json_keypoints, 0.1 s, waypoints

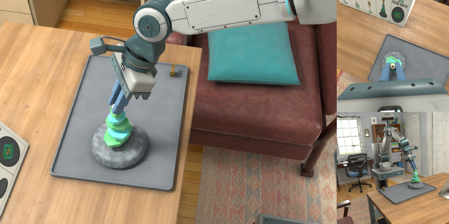R 699 0 1044, 34 19 -92, 50 -86 0, 15. Camera 526 542 1747, 7 -61 -79, -98 -17 4
{"arm": {"points": [659.2, -23.1, 1155.0, 690.8, 14.8, 1044.2, 708.2, -15.3, 1044.4]}}

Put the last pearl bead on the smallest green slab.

{"arm": {"points": [659.5, -23.3, 1155.0, 688.6, 19.0, 1044.2, 711.1, -19.7, 1044.4]}}
